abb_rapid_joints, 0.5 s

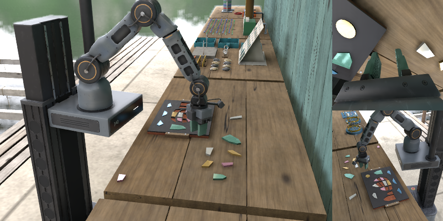R joints -12 40 110 1 30 -47, 478 88 871, -1 1 -100, 85 -53 -1, 35. Torso joints 554. Base. Camera 884 -1188 1506, -36 85 -38, 92 39 -2
MoveAbsJ [-11.8,40.3,109.9,1.0,30.2,-47.2], vmax, fine, tool0;
g_MoveTo 35.0;
Set_torso [553.8];
Set_base [0.0,0.0,0.0];

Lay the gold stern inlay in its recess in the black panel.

MoveAbsJ [4.7,47.3,95.2,0.1,38.0,-79.3], vmax, fine, tool0;
Set_base [-0.1,0.0,0.0];
